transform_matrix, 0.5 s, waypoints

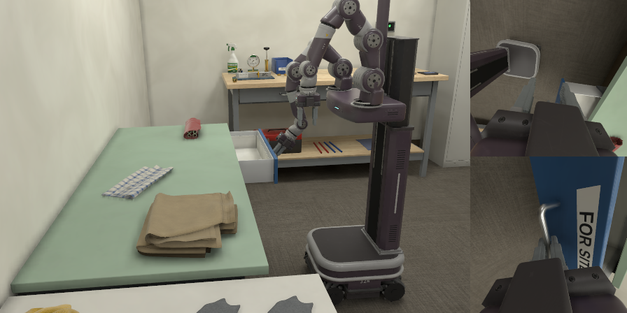R 396 -198 41, 64 0 -77, 77 1 64, 12. L 322 206 319, -1 1 -100, 100 -1 -1, 51. Base. Camera 745 1894 759, -6 -94 -32, -100 8 -2
right matrix: -0.009 0.772 0.636 0.396 1.000 0.014 -0.003 -0.198 -0.011 0.635 -0.772 0.041; gripper: 0.012
left matrix: 0.011 1.000 -0.008 0.322 1.000 -0.011 0.005 0.206 0.005 -0.008 -1.000 0.319; gripper: 0.051
base: 0.000 0.000 0.000

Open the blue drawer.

right matrix: 0.004 0.781 0.625 0.381 1.000 -0.003 -0.004 -0.198 -0.001 0.625 -0.781 0.042; gripper: 0.006
left matrix: 0.011 1.000 -0.007 0.321 1.000 -0.011 0.005 0.206 0.005 -0.007 -1.000 0.319
